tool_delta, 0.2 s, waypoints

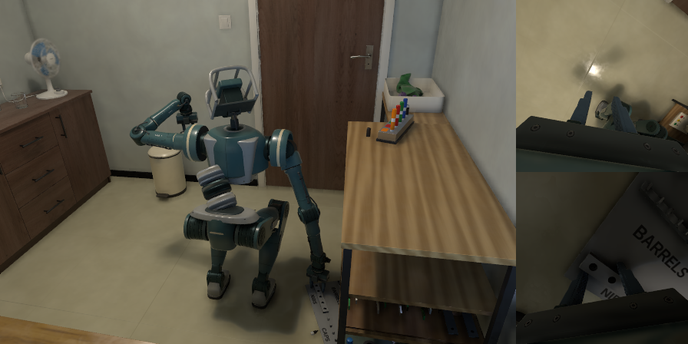R 242 1463 1495, 0 100 0, 85 0 -52, 54. L -421 749 1978, 0 100 9, 100 0 6, 36. Base. Camera 1486, -2 45 89, 100 5 0

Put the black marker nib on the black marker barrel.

R494498502500500511447 L500501500 B500500500
